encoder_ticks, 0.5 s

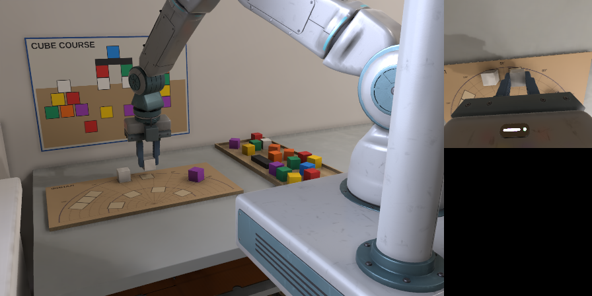R joints -23 55 -2 81 -3 35 25, 661 224 52, 18 0 -98, -1 -100 0, 29. Torso joints 537. Base. Camera -318 469 382, 87 -41 -29, -43 -90 -1
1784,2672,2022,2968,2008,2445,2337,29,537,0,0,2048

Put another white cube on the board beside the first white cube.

1777,2679,2023,2968,2008,2436,2340,1,537,0,0,2048
